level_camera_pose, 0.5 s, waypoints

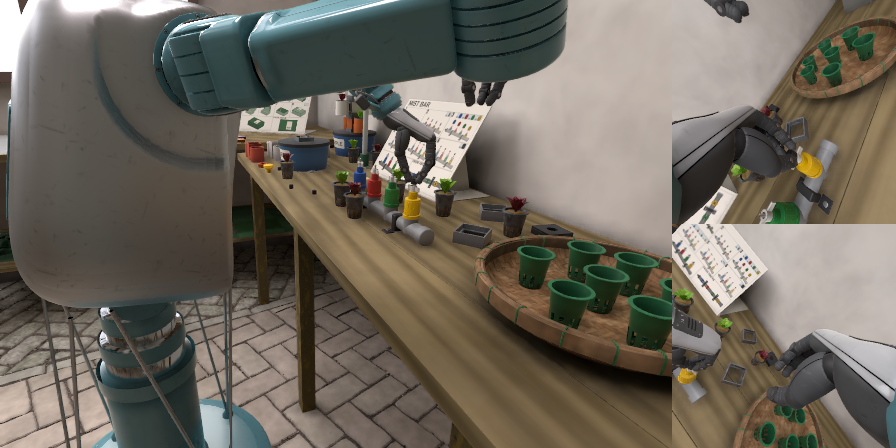R 238 25 695, 0 100 0, 81 0 59, 26, tips 15 26 125, 23 67 125, 7 67 125. L 160 185 798, 0 100 -5, -99 0 12, 2, tips 15 -38 124, 25 -58 126, 6 -51 124. Base. Camera 1078, 0 34 94, 100 -1 0
R559506424500600500581500559026t500500500i500500500m500500500 L540546450500600495401500512002t500500500i500500500m500500500 B500500500

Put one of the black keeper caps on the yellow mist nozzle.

L540545449498600497401498511015t500508500i500493500m500490501
